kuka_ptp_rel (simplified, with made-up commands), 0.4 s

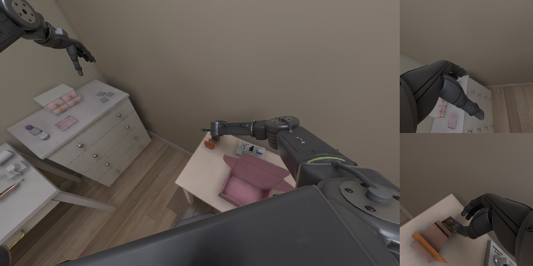R joints 57 32 -99 67 27 -56 103, 580 -250 858, -1 0 -100, 83 -56 0, 22, tips 13 22 104, 20 56 105, 5 56 105, -8 34 55, -18 33 50. L joints 109 30 -108 45 107 -59 1, 722 265 1299, 0 0 -100, -98 22 0, 81, tips 13 10 103, 18 -89 104, 3 -90 105, -11 -90 102, -24 -88 86. Torso joints 899. Base. Head -15 54. Camera 126 -19 1559, 57 -15 -81, -26 -97 0

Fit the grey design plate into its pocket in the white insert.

R: PTP_REL {A1 -1.90, A2 -2.52, A3 0.01, A4 -5.39, A5 -0.67, A6 3.16, A7 0.22}
R: GRIP(21.7)
L: PTP_REL {A1 0.01, A2 0.08, A3 -0.03, A4 0.16, A5 -0.04, A6 0.06, A7 0.09}
